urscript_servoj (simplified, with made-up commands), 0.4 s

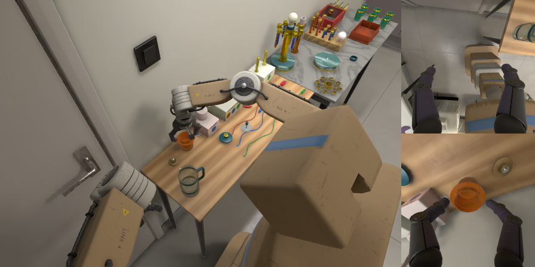R joints 104 6 -129 52 -65 22 84, 555 -242 79, 14 -10 -98, 57 82 0, 72, tips 0 -45 146, 0 44 147. L joints 143 19 -117 104 -70 44 -99, 366 184 277, 0 0 -100, 0 -100 0, 126, tips 0 75 146, 0 -74 147. Torso joints 430. Base. Camera 80 269 985, 37 -49 -79, -83 -56 -5
right: servoj([1.8222, 0.1011, -2.2472, 0.9055, -1.1328, 0.3804, 1.4682])
right: rq_move(110)
right: set_thumb([0.000, -0.045, 0.146])
right: set_index([0.000, 0.044, 0.147])
left: servoj([2.4942, 0.3317, -2.0406, 1.8202, -1.2290, 0.7606, -1.7199])
left: rq_move(0)
left: set_thumb([0.000, 0.075, 0.146])
left: set_index([0.000, -0.074, 0.147])
set_torso([0.430])
set_base([0.000, 0.000, 0.0000])

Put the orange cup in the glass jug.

right: servoj([1.8178, 0.1037, -2.2462, 0.9064, -1.1288, 0.3752, 1.4685])
right: rq_move(109)
set_base([0.000, 0.000, 0.0002])
